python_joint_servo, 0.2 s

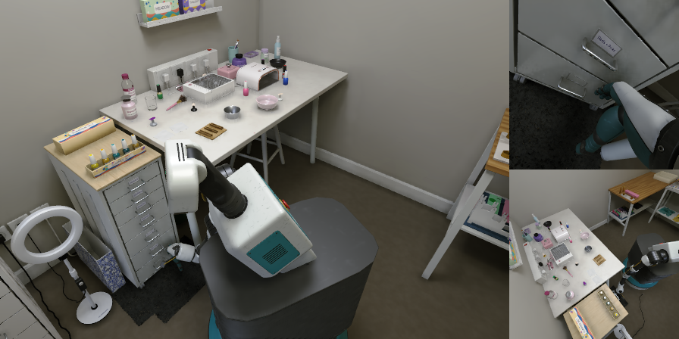R joints 22 21 30 -62 -25 138, 311 -532 109, 3 -10 -99, 25 -96 11, 96, tips 15 -16 121, 21 106 124, 2 105 124, -13 111 120, -28 108 100. Torso joints 13. Base. Camera 340 494 1456, -33 -71 -62, -91 41 1
arm.servo_j([0.382, 0.361, 0.519, -1.076, -0.438, 2.401])
arm.gripper.move(0.096)
arm.move_thumb(0.015, -0.016, 0.121)
arm.move_index(0.021, 0.106, 0.124)
arm.move_middle(0.002, 0.105, 0.124)
arm.move_ring(-0.013, 0.111, 0.120)
arm.move_little(-0.028, 0.108, 0.100)
torso.move(0.013)
base.move(0.000, 0.000, 0.000)

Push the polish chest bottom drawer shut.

arm.servo_j([0.409, 0.380, 0.474, -1.088, -0.397, 2.406])
arm.move_index(0.022, 0.113, 0.121)
arm.move_middle(0.005, 0.124, 0.119)
